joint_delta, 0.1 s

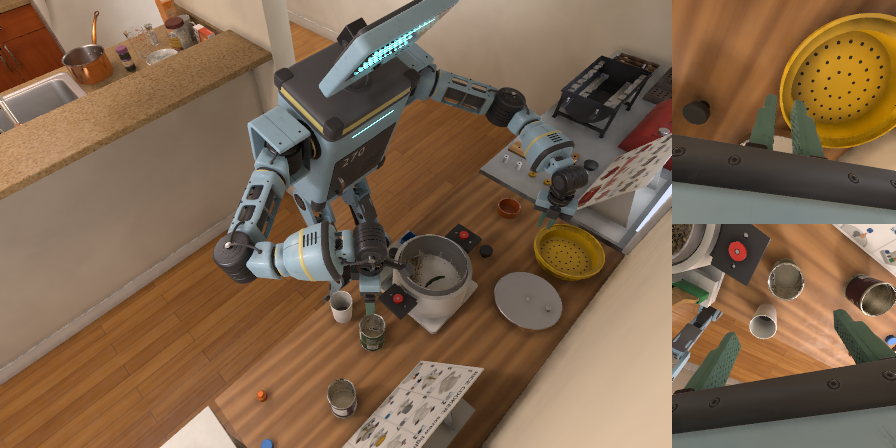R joints 97 61 -69 111 89 -102 5, 440 -320 310, 0 0 -100, 71 -71 0, 100. L joints 91 36 -84 60 80 -80 134, 602 332 136, 0 0 -100, 94 34 0, 17. Torso joints 475. Base. Camera 782 -664 1209, -49 37 -79, 67 74 -7

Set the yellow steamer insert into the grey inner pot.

B500500500
